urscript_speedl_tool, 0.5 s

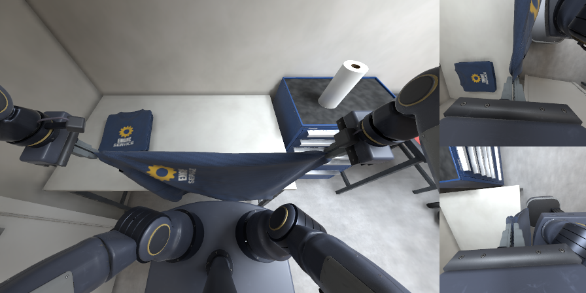R 306 350 204, 0 98 19, 0 19 -98, 4. L -353 350 202, 0 98 19, 0 19 -98, 3. Base. Head 0 57. Camera 1588, 0 84 54, 100 0 0

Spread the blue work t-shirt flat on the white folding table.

speedl(in_tool([-0.001, 0.003, 0.048, -0.03, 0.00, 0.00]), a=5) # right
rq_move(255) # right
speedl(in_tool([0.001, 0.003, 0.048, -0.02, 0.00, 0.00]), a=5) # left
rq_move(255) # left
set_base([0.000, 0.000, 0.000])
set_head([0.00, 0.00])
